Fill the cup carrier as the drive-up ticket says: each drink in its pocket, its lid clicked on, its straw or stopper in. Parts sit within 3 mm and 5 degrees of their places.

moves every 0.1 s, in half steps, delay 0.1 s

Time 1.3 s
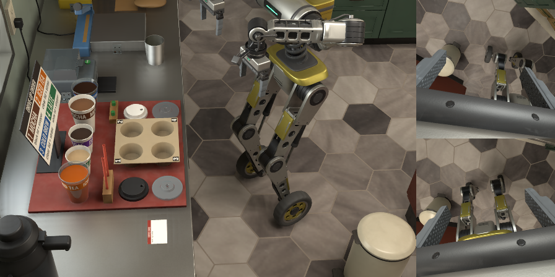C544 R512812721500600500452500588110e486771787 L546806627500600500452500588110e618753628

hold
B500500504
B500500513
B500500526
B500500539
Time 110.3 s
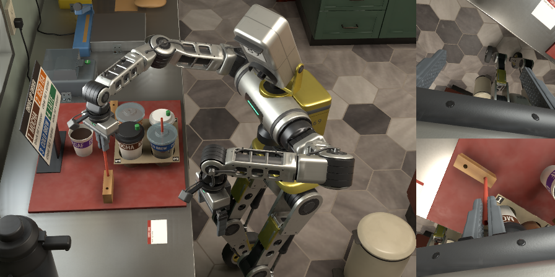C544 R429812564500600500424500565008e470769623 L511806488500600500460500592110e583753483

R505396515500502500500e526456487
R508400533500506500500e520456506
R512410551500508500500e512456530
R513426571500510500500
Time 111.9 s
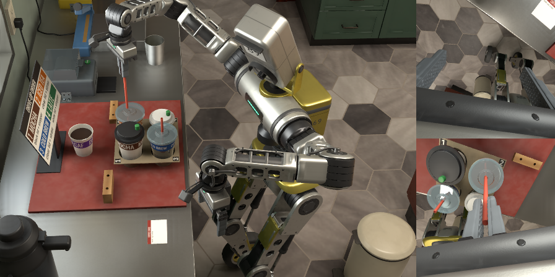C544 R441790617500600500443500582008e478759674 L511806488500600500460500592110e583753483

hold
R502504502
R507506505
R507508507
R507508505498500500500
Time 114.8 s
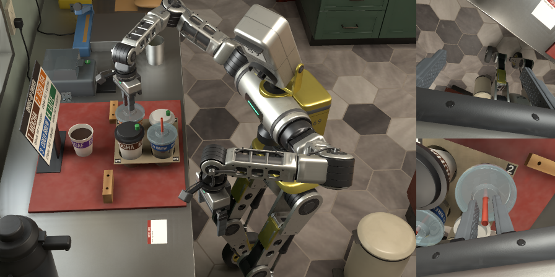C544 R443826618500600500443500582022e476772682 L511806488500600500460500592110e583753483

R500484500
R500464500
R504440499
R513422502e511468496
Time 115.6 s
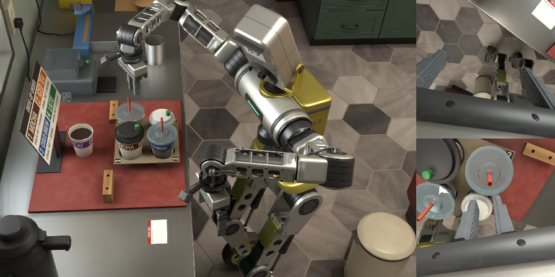C544 R451806619500600499443500582022e481765684 L511806488500600500460500592110e583753483

R518492501
R506498501
R502500500
hold
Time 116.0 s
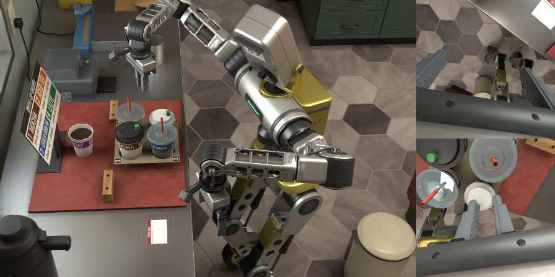C544 R455805619500600500443500582022e481765685 L511806488500600500460500592110e583753483

hold
hold
hold
hold
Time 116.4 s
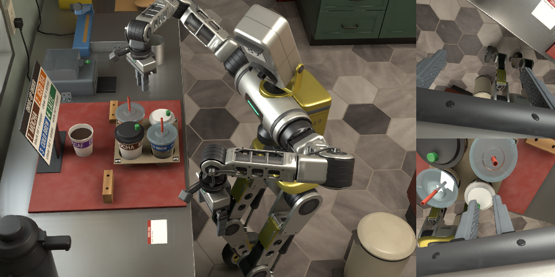C544 R455805619500600500443500582022e481765685 L511806488500600500460500592110e583753483

hold
hold
hold
hold
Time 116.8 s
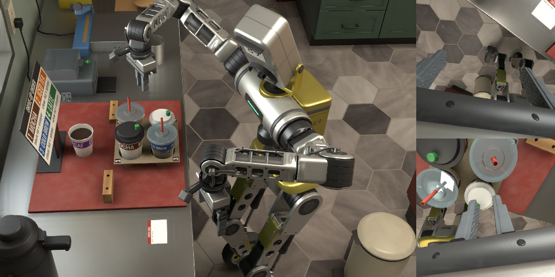C544 R455805619500600500443500582022e481765685 L511806488500600500460500592110e583753483

done
